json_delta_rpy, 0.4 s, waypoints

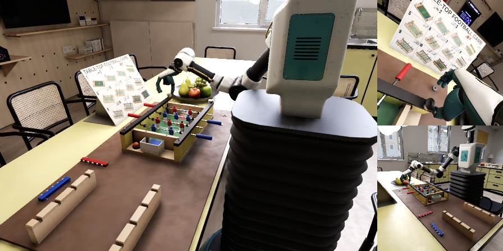R 575 -375 872, 5 -1 -100, 98 -17 5, 54, tips 10 12 124, 24 82 126, 7 82 125, -10 40 66, -22 39 60. Base. Camera 76 760 1286, 28 -85 -45, -95 -31 0

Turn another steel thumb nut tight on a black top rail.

{"arm": {"position": {"x": -9.2, "y": 13.9, "z": -0.9}, "rotation": {"roll": 0.2, "pitch": 0.1, "yaw": 0.0}, "grip": 0.60, "thumb": {"thumb_x": 5.3, "thumb_y": -2.5, "thumb_z": 0.9}, "ring": {"ring_x": -0.1, "ring_y": 0.1, "ring_z": -0.4}, "little": {"little_x": 0.3, "little_y": 0.0, "little_z": 0.1}}, "base": {"forward": -0.1, "left": 0.3, "turn_left": 0.0}}
